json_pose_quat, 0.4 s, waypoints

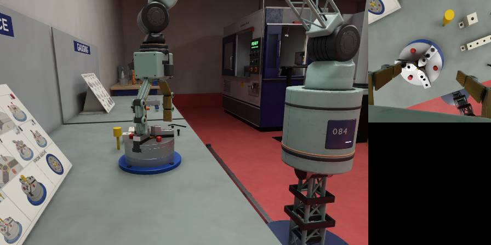R 165 -725 110, 0 -1 -100, -87 49 0, 176. Camera 976 -757 307, -96 15 -22, 16 99 -1
{"arm": {"position": [0.165, -0.725, 0.110], "rotation": [0.001, 0.506, -0.862, 0.003], "gripper": 0.176}}

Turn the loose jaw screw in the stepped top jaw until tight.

{"arm": {"position": [0.157, -0.741, 0.110], "rotation": [0.000, 0.500, -0.866, 0.000]}}
